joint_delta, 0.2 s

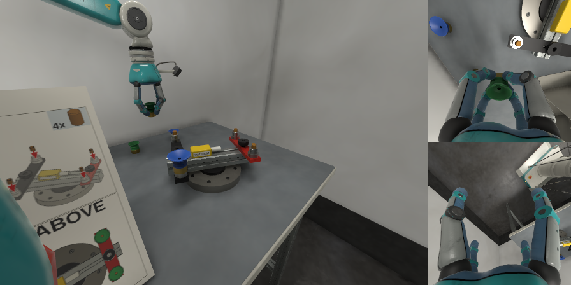R joints 95 66 -67 85 -75 105 132, 491 -311 360, 0 0 -100, 0 100 0, 126, tips 0 -73 123, 72 0 123, 0 72 123, -72 0 123. L joints 75 102 -86 109 -79 72 -48, 370 509 175, 1 0 -100, 37 -93 0, 21, tips 0 16 123, 18 0 123, 0 -19 123, -19 0 122. Torso joints 511. Base. Head 41 25. Camera 145 62 288, 68 60 -43, 66 -75 0

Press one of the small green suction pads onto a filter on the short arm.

R501504502509503501506500i500500500m500500500r500500500 L500506500506500498500485t500494497i493499497m501509496r510499496 B539504444
